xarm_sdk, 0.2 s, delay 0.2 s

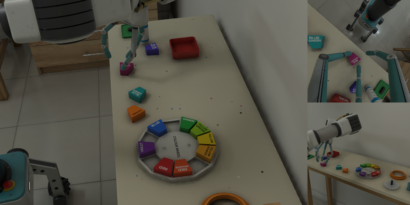R 540 -28 826, -31 14 -94, -7 98 17, 54, tips 0 -34 200, 29 17 200, -29 17 199. Camera 459 -1030 1513, 13 75 -65, 97 -22 -6
arm.set_servo_cartesian([539.7, -28.0, 826.3, 169.7, -17.4, -172.6])
arm.set_gripper_position(264)
arm.move_thumb(0.0, -33.6, 199.5)
arm.move_index(29.4, 16.7, 199.7)
arm.move_middle(-28.9, 16.7, 199.4)

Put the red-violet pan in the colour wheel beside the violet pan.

arm.set_servo_cartesian([539.5, -28.1, 824.2, 169.6, -17.3, -172.5])
arm.move_thumb(0.0, -34.4, 199.5)
arm.move_index(30.0, 17.4, 199.7)
arm.move_middle(-29.1, 17.0, 199.5)
